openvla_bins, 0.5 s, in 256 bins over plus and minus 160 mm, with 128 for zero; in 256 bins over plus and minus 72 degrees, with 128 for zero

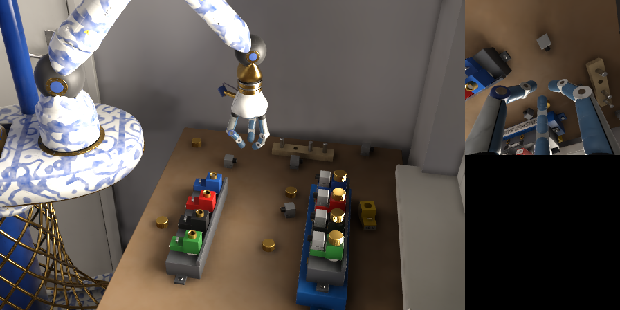R 43 -35 1476, 1 82 57, 95 -19 26, 23, tips 0 -19 146, 17 10 147, -17 10 147. Base. Camera 1758, 0 -82 -58

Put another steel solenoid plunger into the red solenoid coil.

190 98 197 128 128 129 41 128 128 128 128 128 128 128 128 128 128 128 128
